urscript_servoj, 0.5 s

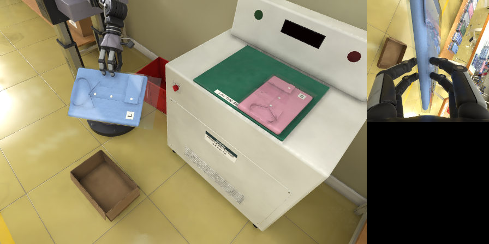R joints 11 8 20 -32 -61 53, 644 -232 1001, 39 -54 -74, 41 -62 67, 22, tips 18 -27 144, 18 11 145, -18 11 145, -18 -27 144. Torso joints 854. Camera 1370 -555 1611, -43 46 -78, 70 71 4
servoj([0.1937, 0.008, 0.020, -0.5519, -1.0646, 0.9271])
rq_move(211)
set_thumb([0.018, -0.027, 0.144])
set_index([0.018, 0.011, 0.145])
set_middle([-0.018, 0.011, 0.145])
set_ring([-0.018, -0.027, 0.144])
set_torso([0.854])

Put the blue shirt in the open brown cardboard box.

servoj([0.3774, 0.013, 0.025, -0.4663, -1.2227, 0.9940])
rq_move(240)
set_thumb([0.018, -0.010, 0.138])
set_index([0.018, -0.020, 0.125])
set_middle([-0.018, -0.020, 0.125])
set_ring([-0.018, 0.000, 0.136])
